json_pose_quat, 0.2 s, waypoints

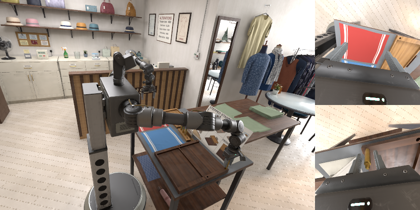R 636 -509 79, 0 0 -100, -100 -1 0, 35. L 410 330 212, 0 0 -100, 100 0 0, 110. Base. Camera -165 -959 854, 42 79 -45, 90 -43 8
{"right": {"position": [0.636, -0.509, 0.079], "rotation": [0.001, 0.712, -0.702, 0.003], "gripper": 0.035}, "left": {"position": [0.410, 0.330, 0.212], "rotation": [0.002, 0.709, 0.705, -0.001], "gripper": 0.110}, "base": [0.000, 0.000, 0.000]}

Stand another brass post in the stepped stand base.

{"right": {"position": [0.635, -0.509, 0.090]}}
